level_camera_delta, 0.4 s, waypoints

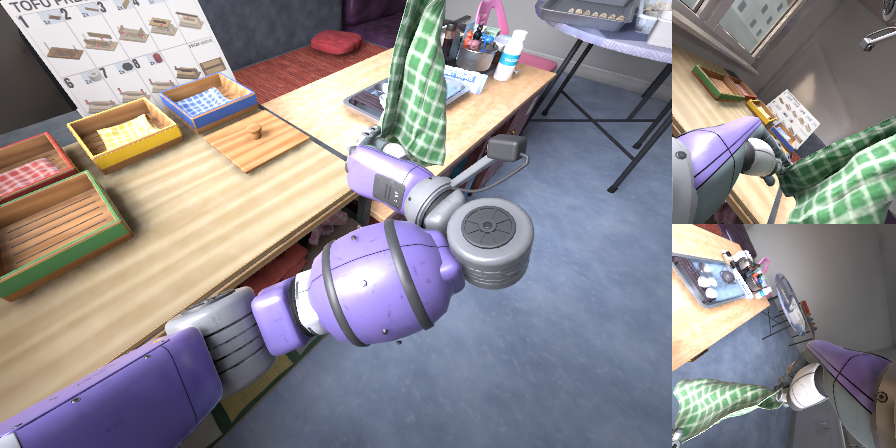R 103 59 407, 41 86 -30, 69 -7 72, 0, tips 17 46 123, 22 54 127, 5 43 123, -12 47 122. L 61 241 365, 11 18 98, 99 0 -11, 0, tips 9 -54 121, 22 -50 125, 2 -56 130, -13 -47 121. Base. Head 0 50. Camera 436, 0 77 64, 100 0 0

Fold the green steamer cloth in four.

R499499499500500500500t505539475i496470485m501490494r500500500 L497499500499503502500t512465478i497524487m504522487r500499500 B500500500 E500500
